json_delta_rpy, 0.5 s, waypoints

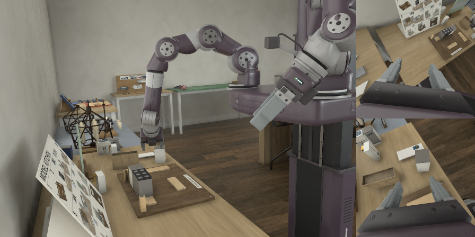R 372 -462 914, -18 -66 -73, -97 26 0, 71. L 329 267 1155, 51 -43 -75, -64 -77 0, 71. Base. Camera 702 755 1276, -35 -92 -19, -93 37 -5

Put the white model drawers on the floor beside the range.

{"right": {"position": {"x": -54.9, "y": -74.7, "z": -8.3}, "rotation": {"roll": -1.4, "pitch": 0.1, "yaw": -6.3}}, "left": {"position": {"x": 0.0, "y": -0.6, "z": 0.1}}}
